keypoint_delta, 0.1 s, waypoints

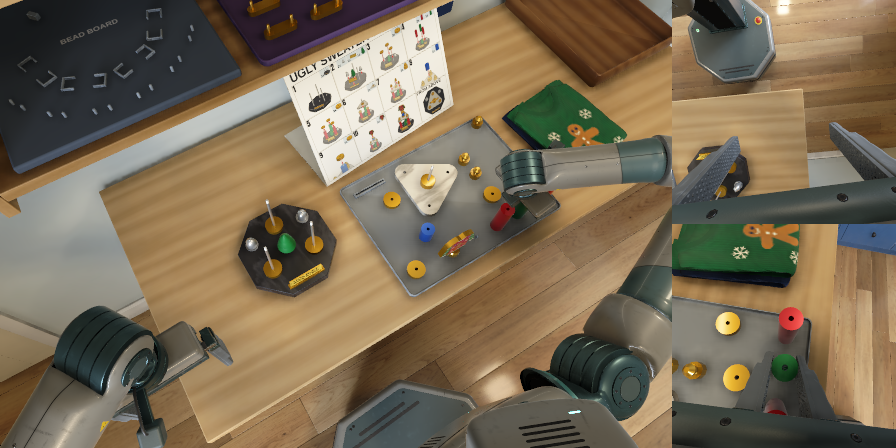R 431 989 518, 39 89 24, 53 0 -85, 31. L -231 742 88, 0 100 0, -84 0 -55, 128. Base. Camera 1054, -1 91 42, 100 1 0

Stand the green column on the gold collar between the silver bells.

R500489500506500492496500509 L500500500 B500500500
